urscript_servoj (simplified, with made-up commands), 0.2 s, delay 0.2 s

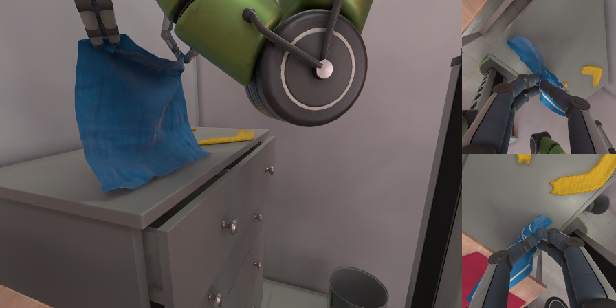R joints -38 22 123 5 -103 166, 463 79 419, 10 -4 -99, -59 -80 -3, 0, tips 0 -9 145, 12 4 147, -12 3 147. L joints 36 8 137 63 -110 153, 429 301 418, 15 -31 -94, 77 -55 31, 0, tips 0 10 146, 12 -6 148, -12 -5 147. Torso joints 741. Base. Camera 90 542 328, 47 -85 -24, -88 -48 -2
right: servoj([-0.6719, 0.3836, 2.1473, 0.0936, -1.8009, 2.8946])
right: rq_move(255)
right: set_thumb([0.000, -0.009, 0.145])
right: set_index([0.012, 0.004, 0.147])
right: set_middle([-0.012, 0.003, 0.147])
left: servoj([0.6277, 0.1408, 2.3863, 1.1058, -1.9132, 2.6778])
left: rq_move(255)
left: set_thumb([0.000, 0.010, 0.146])
left: set_index([0.012, -0.006, 0.148])
left: set_middle([-0.012, -0.005, 0.147])
set_torso([0.741])
set_base([0.000, 0.000, 0.0000])

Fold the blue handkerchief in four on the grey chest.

right: servoj([-0.5590, 0.4623, 1.8655, 0.2248, -1.6497, 2.8541])
right: set_thumb([0.000, -0.002, 0.142])
right: set_index([0.012, -0.002, 0.144])
right: set_middle([-0.012, -0.004, 0.144])
left: servoj([0.3829, 0.2290, 2.2205, 0.6709, -1.8789, 2.5121])
left: set_thumb([0.000, 0.000, 0.141])
left: set_index([0.012, 0.004, 0.143])
left: set_middle([-0.012, 0.003, 0.144])
set_base([0.000, 0.000, 0.0001])
